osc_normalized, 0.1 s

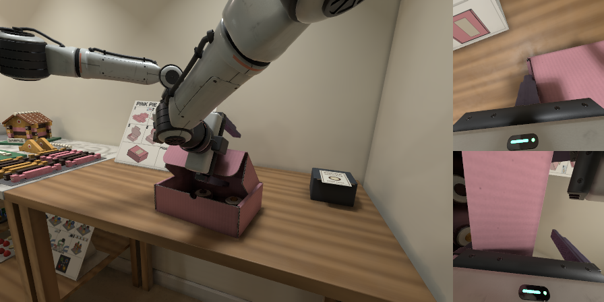R 667 -95 136, 89 7 -45, 45 4 89, 128. L 626 54 87, 10 -1 -100, 1 -100 1, 0. Base. Camera 158 -382 301, 84 49 -24, 52 -86 4

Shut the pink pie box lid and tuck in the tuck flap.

[0.035, 0.003, 0.007, 0.009, -0.040, 0.003, -1.00, 0.000, 0.000, 0.000, 0.000, 0.000, 0.000, 1.00, 0.000, 0.000, 0.000]
